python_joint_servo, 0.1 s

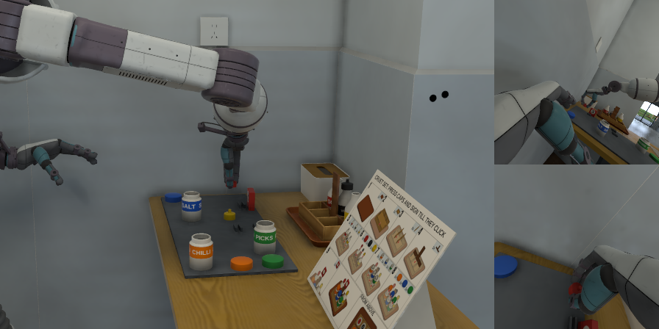R joints 91 38 -101 85 72 -33 12, 783 -95 77, 0 0 -100, 74 68 0, 23, tips 22 36 153, 34 78 154, 8 81 155. L joints -27 30 -5 134 81 -10 -1, 373 116 139, 35 -85 -38, -92 -25 -29, 119, tips 21 14 152, 30 -130 154, 6 -130 154. Torso joints 532. Base. Camera -662 -1641 672, 68 69 -25, 72 -70 2
right.servo_j([1.581, 0.664, -1.762, 1.476, 1.263, -0.577, 0.208])
right.gripper.move(0.023)
right.move_thumb(0.022, 0.036, 0.153)
right.move_index(0.034, 0.078, 0.154)
right.move_middle(0.008, 0.081, 0.155)
left.servo_j([-0.469, 0.525, -0.081, 2.335, 1.419, -0.173, -0.021])
left.gripper.move(0.119)
left.move_thumb(0.021, 0.014, 0.152)
left.move_index(0.030, -0.130, 0.154)
left.move_middle(0.006, -0.130, 0.154)
torso.move(0.532)
base.move(0.000, 0.000, 0.000)

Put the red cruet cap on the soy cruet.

right.servo_j([1.593, 0.721, -1.739, 1.447, 1.410, -0.552, 0.036])
right.gripper.move(0.008)
right.move_thumb(0.023, 0.050, 0.149)
right.move_index(0.033, 0.073, 0.153)
right.move_middle(0.008, 0.074, 0.152)
left.servo_j([-0.469, 0.521, -0.081, 2.333, 1.412, -0.177, -0.017])
